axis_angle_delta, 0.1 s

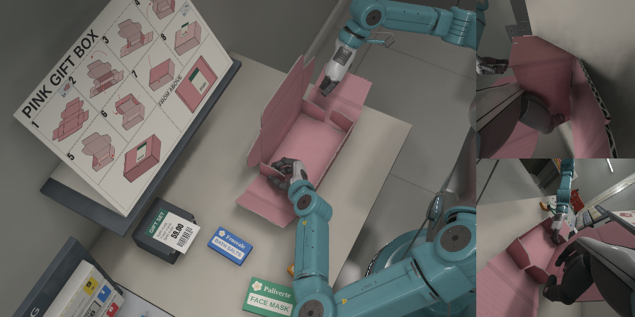R 514 -148 123, 22 6 -97, 4 100 7, 12, tips 17 28 107, 18 65 108, 7 44 67. L 549 105 30, 82 5 -56, -2 100 6, 0, tips 16 -39 122, 22 -51 124, 4 -52 123. Base. Camera 218 701 1377, 28 -39 -88, -87 -49 -7

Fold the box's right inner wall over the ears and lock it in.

right position: -0.6 -4.2 2.2; rotation: 0.95 -0.03 -0.30 5.5; gripper: 1.1; thumb: 0.1 0.0 -0.1; index: 0.0 0.1 0.0; middle: 0.0 0.0 0.6
left position: 0.1 0.2 -0.8; rotation: 0.21 -0.97 0.11 1.2; thumb: 0.1 -1.7 -0.7; index: -0.2 1.2 -0.5; middle: 0.0 0.3 -0.1
